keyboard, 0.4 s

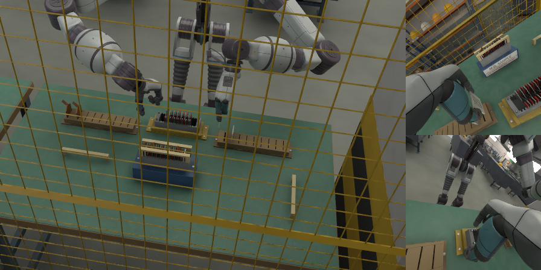R -135 1308 1432, 4 100 -4, 67 1 74, 41, tips 21 15 153, 22 100 155, 9 54 90. L 145 1262 1367, -1 100 0, 15 0 99, 29, tips 22 -24 153, 22 -91 155, 9 -55 80. Base. Camera 1420, 4 71 70, 100 -6 0

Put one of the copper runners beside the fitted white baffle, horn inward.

R> a87 w6 k5 e43 l2 index 0 1 0 L> a63 w17 x15
